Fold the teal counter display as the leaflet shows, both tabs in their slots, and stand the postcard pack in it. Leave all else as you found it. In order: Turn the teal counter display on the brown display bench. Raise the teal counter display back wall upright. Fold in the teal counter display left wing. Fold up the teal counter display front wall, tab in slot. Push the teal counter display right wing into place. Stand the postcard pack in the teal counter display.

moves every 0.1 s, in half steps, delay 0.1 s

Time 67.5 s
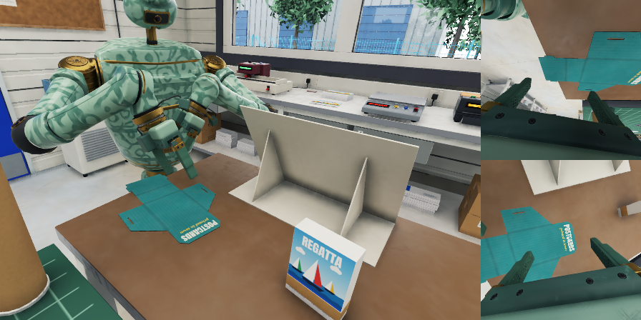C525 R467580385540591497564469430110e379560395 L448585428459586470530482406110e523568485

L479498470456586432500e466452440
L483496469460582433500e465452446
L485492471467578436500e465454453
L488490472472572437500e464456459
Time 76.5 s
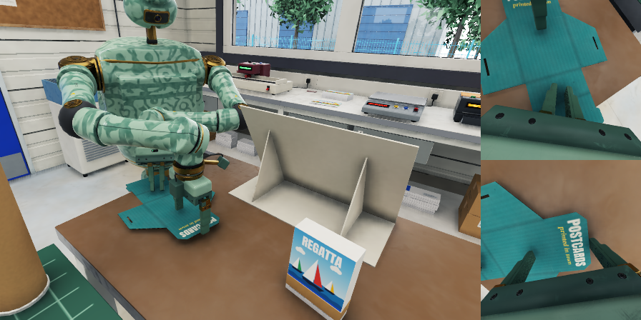C525 R472606379498600503567504426105e404551400 L440609413512581443402500479016e502566469

R492458510
R490454510
R489454513
R487456513
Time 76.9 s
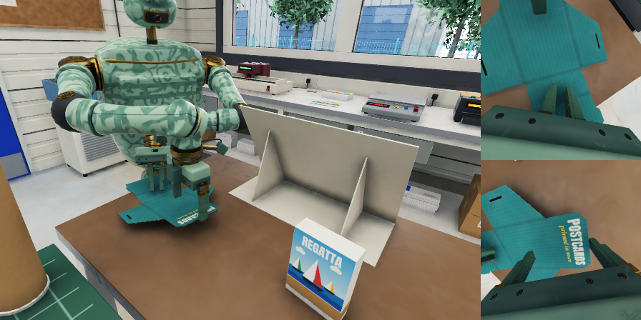C525 R471597380498600502567503426105e402545398 L440609413512581443402500479016e502566469

R487460513
R489470513
R492484510
hold
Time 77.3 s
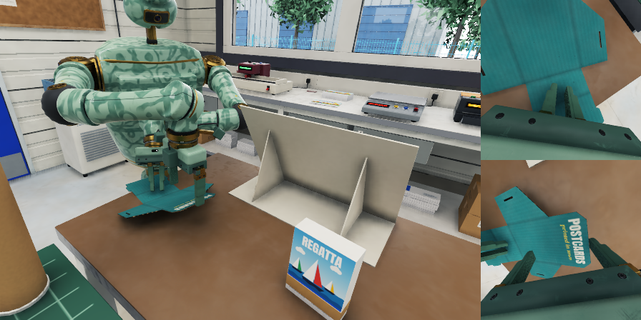C525 R469590382498600502567503426105e400541397 L440609413512581443402500479016e502566469

hold
hold
R503524497503500503500
R508548490
R510558490
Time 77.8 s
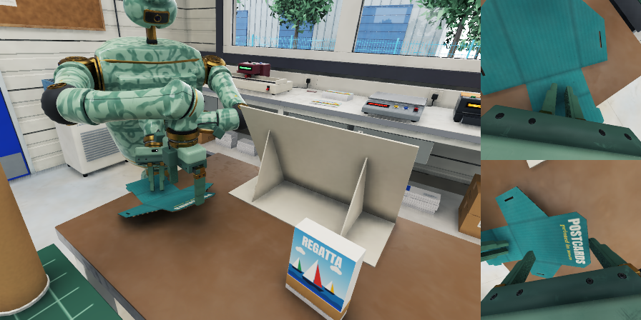C525 R470593381497600503567504426105e402543398 L440609413512581443402500479016e502566469

R507558492
R505552495
R503546497
R507534494
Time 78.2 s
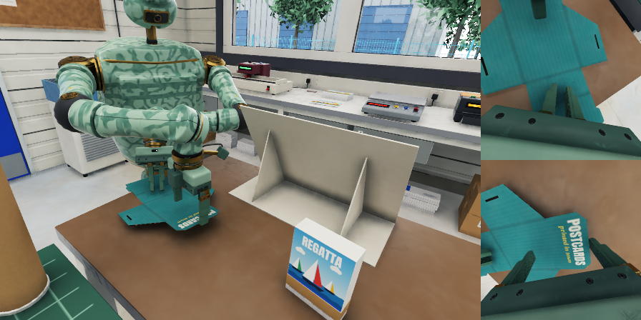C525 R472604379497600503567504426105e405549400 L440609413512581443402500479016e502566469

R510522490502498502500
R507520492
R502520498500500502500
R496514501
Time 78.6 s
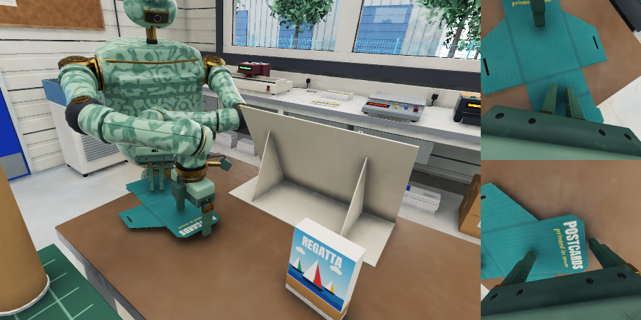C525 R473609378496600504568506427104e409550402 L440609413512581443402500479016e502566469

R495506505
R493502508
R492498508
R495492505e491506496
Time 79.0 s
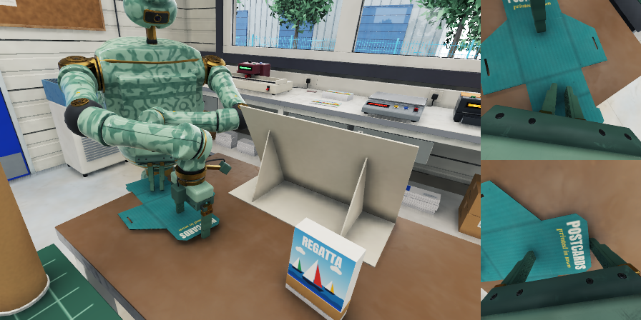C525 R472611379496600504568506426105e406551401 L440609413512581443402500479016e502566469

R497486505
R495476505
R493464506 L502510500
R492454508
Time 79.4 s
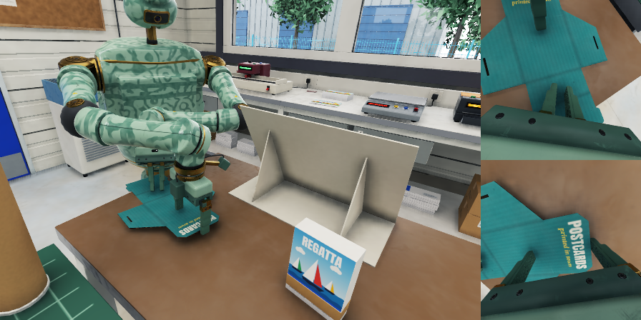C525 R472606379496600503567505426105e405549400 L440609413512581443402500479016e502566469

R490448512
R487444515 L502512500
R484442518
R480442521
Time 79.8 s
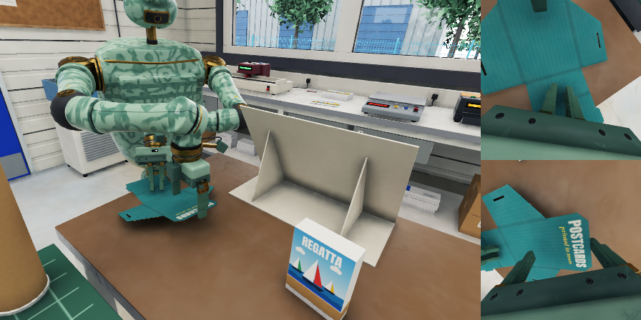C525 R470595381496600503567505426105e401543397 L440609413512581443402500479016e502566469

R479442523
R475444526
R474448528502500502488
R474452528504500499500
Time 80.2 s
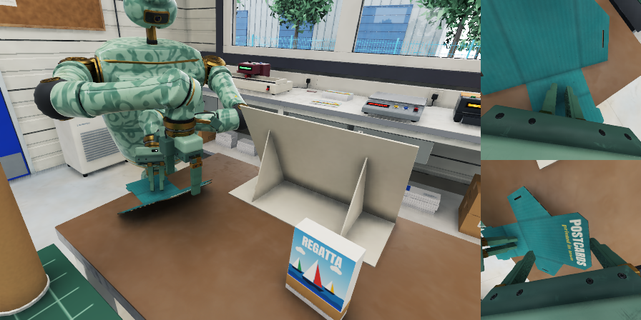C525 R466582386496600503567505426105e396536395 L440609413512581443402500479016e502566469

R476456528505500497486e474490492
R477458524508500492500
R477464524511500485487
R477468528511500483500
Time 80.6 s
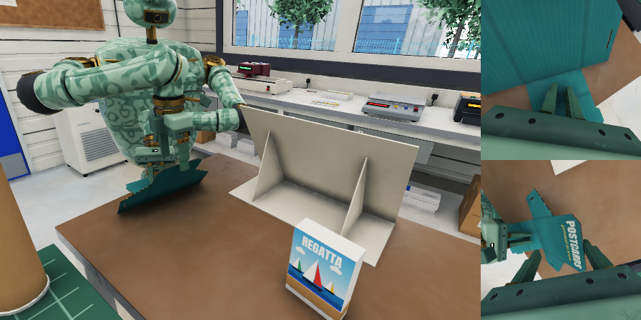C525 R460572392502600507568504427068e388535393 L440609413512581443402500480016e502566469

R476472530511500483487
R475480534513500483500
R473490537513502483484
R477498536513502485500
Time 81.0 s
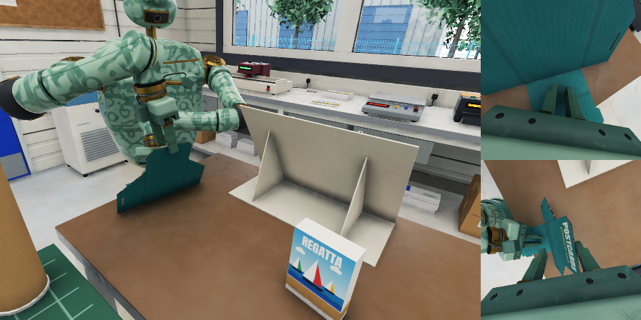C525 R455567399515598515568501426040e378541391 L440609413512581443402500480016e502566469

R481504535513500487487
R483510535512498489500
R485512532510500490492e479544505
R488512527510500492500
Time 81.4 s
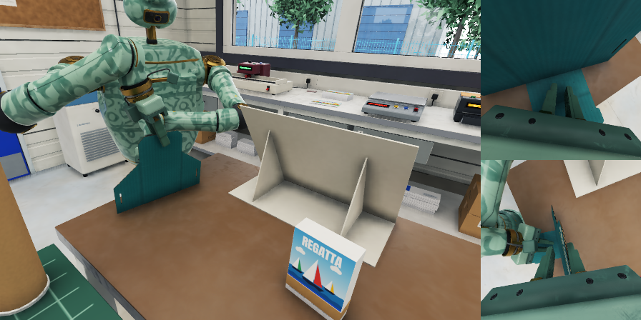C525 R451568407525594523568500426017e371549392 L440609413512581443402500479016e502566469

R491512523509500494483
R497508513507500494500
R503506505505498495500
R504508501
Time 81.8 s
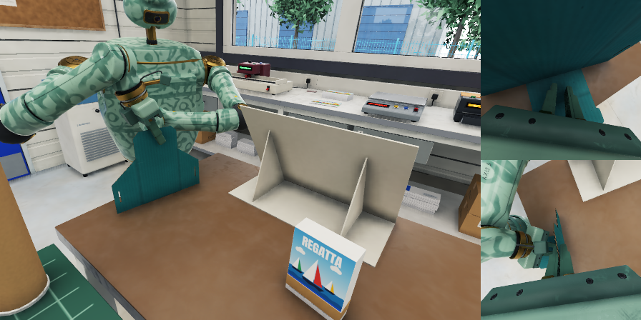C525 R449569411530592527567500426001e369553392 L440609413512581443402500479016e502566469

R504510501
hold
hold
L510480516500512500520
L518456535500524500500
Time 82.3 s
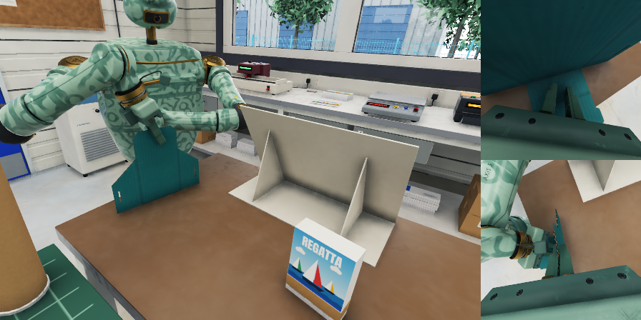C525 R449569411530591528567500426001e369553392 L440609413511581443402500480016e504566469

L524440544498528500500
L524440544498530500500
L523446538498532500500
L522456534500534500500
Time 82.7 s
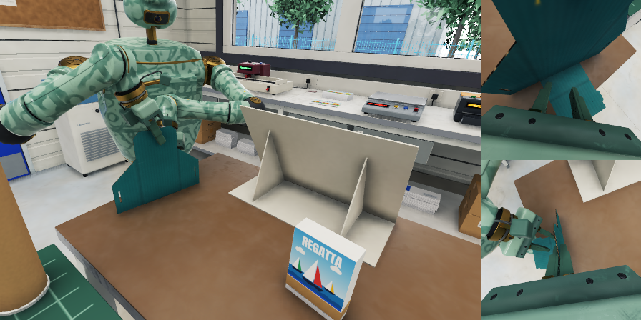C525 R449569410529591528567501426001e369553392 L445597422499580440400500502036e518559475

L523462532500536500500
L525466531500536500500
L526470527500536500500
L528472523498536500500
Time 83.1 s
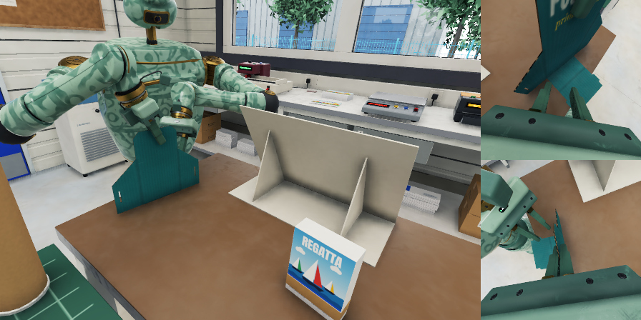C525 R449569411529591528568501426001e369553392 L450589429483580443404500528036e529555485

L528474516498536500500
L529476510500536500500
L535476502500536500500
L540478495498536502500
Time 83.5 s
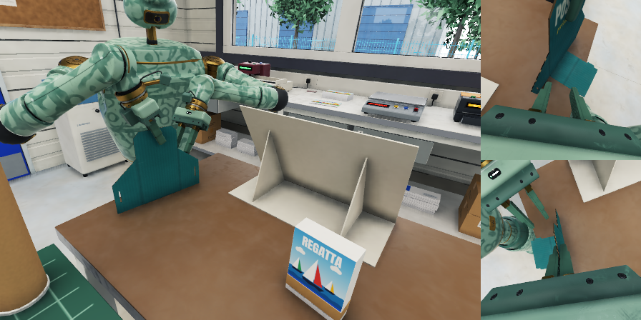C525 R449569411529591528568501426001e369553392 L456583432468580449415500553036e538553496

L543480488498536502500
L541486483496534501486
L526504472498522500500
L511526465500512500500
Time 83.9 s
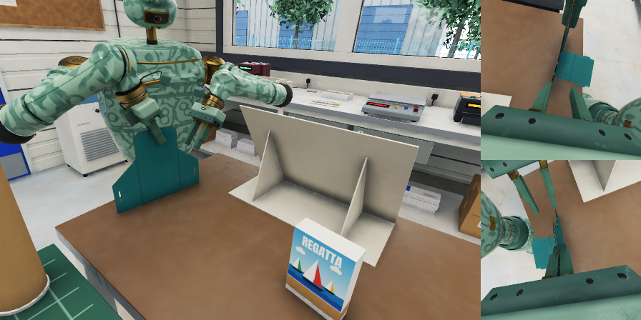C525 R449569411529591528568501426001e369553392 L465580429456579457431500572022e541553502

L492540463
L480544467
L474544475
L476536483
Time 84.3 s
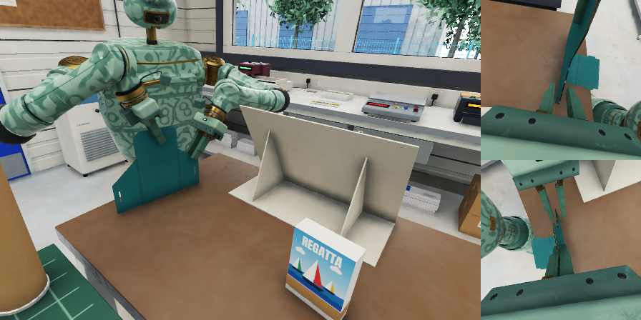C525 R449569411529591528568501426001e369553392 L463588422454579459434500575022e536559497

L486520491
hold
hold
hold
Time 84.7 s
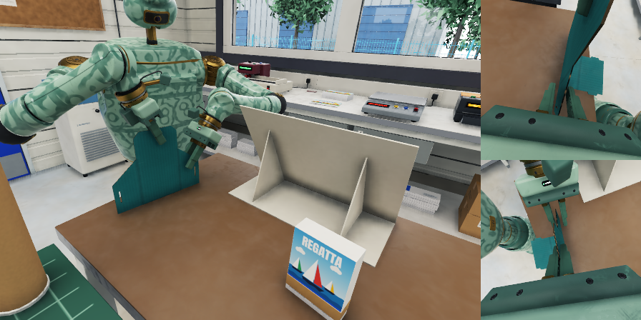C525 R449569411529591528568501426001e369553392 L460592420454579459433500575022e535561496

hold
hold
L502502498
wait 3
L497500503498500502500
L495498503497500505478
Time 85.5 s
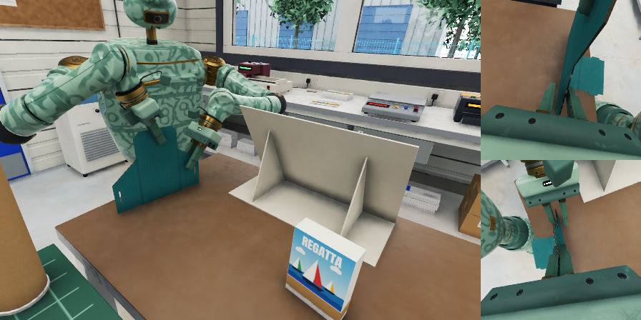C525 R449569411529591528568501426001e369553392 L460592420454579459433500575022e535562496

hold
hold
L500500500
hold
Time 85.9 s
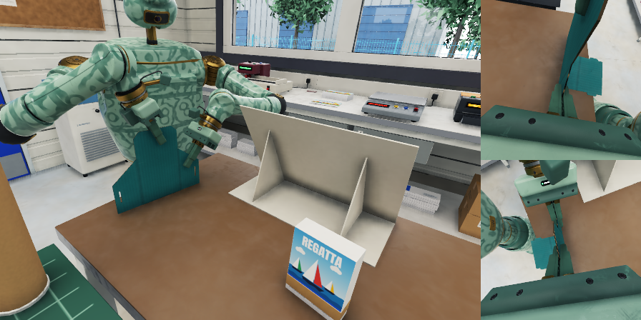C525 R449569411529591528568501426001e369553392 L460592420453577458433500575001e535562497

L500502500
R502510502502500498529 L500504500
hold
hold
R500498500502500498500
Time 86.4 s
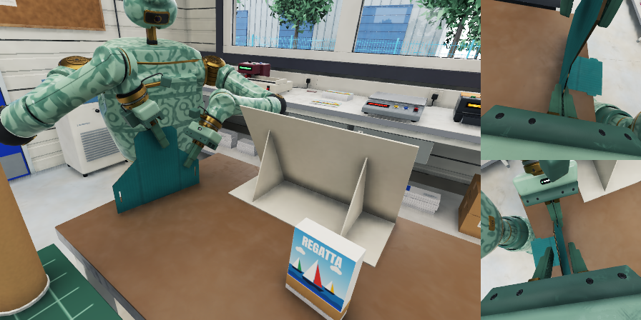C525 R450571411530591528568501426030e369554393 L460592420452577458433500575001e535562497

R497498497503500497500
R483498479510500488500
R466498458520500477500
R450498443523500474503
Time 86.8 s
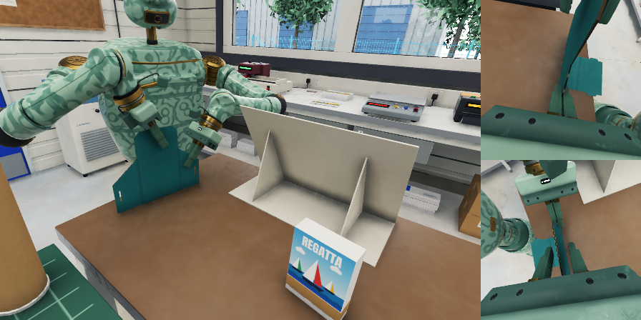C525 R447570408536587533568500427030e362558394 L460592420452577458433500575001e535562497

R445498436523500474500
R442496443525500474500
R442498453523498474500
R445502475517498474500e445524529
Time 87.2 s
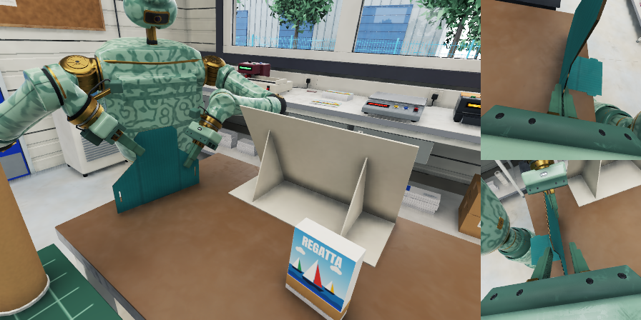C525 R435570395552571548568500426033e346562399 L460592420452577458433500575001e535562497

R450506497510498471500
R450514513499498469500
R449524520493496467500
R450532523491496467500
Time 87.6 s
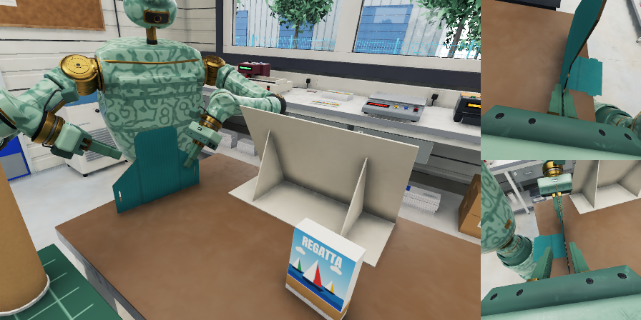C525 R424572395566555551568487427033e331568409 L460592420452577458433500575001e535562497

R450538525489496470500
R449550530482498473500e432514571
R450560534476498477500
R451568538475500479500
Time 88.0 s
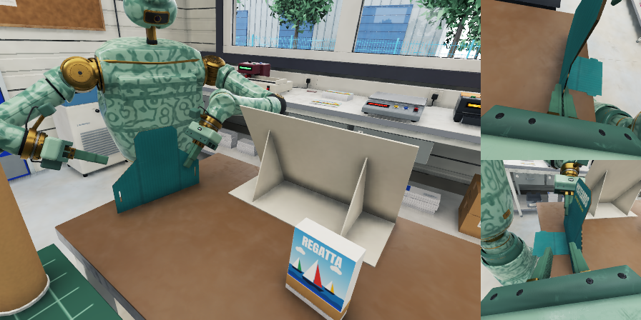C525 R413581400576545546563463431033e316571424 L460592420452577458433500575001e535562497

R453570537473500479500
R460562531473500479500
R468548523475500481500
R483528514485500489500
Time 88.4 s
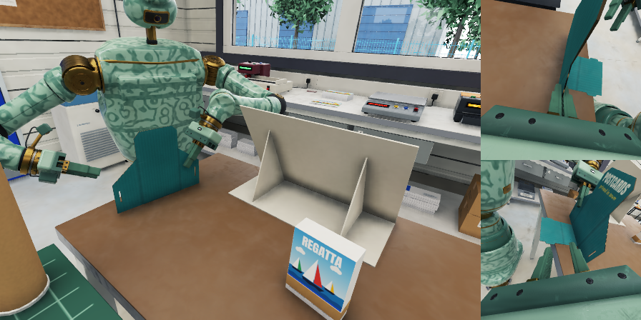C525 R403595407584540537554440441033e308576442 L460592420452577458433500574001e535562497

R495510507495500497500
R500502502 L500506500
hold
hold
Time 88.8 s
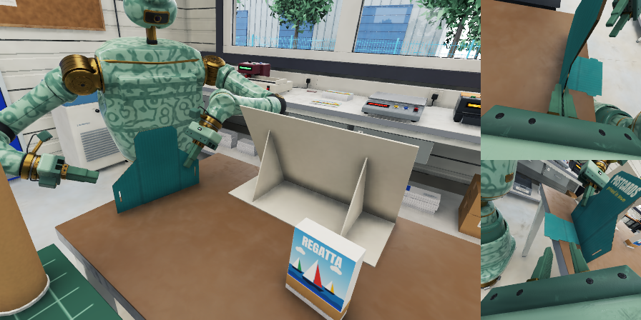C525 R402597408585539535552436444033e308577444 L460592420452577458433500575001e535562497

R507512513488504494500
R512524526477508487500
R514530536472510484500
R515534540470512486500
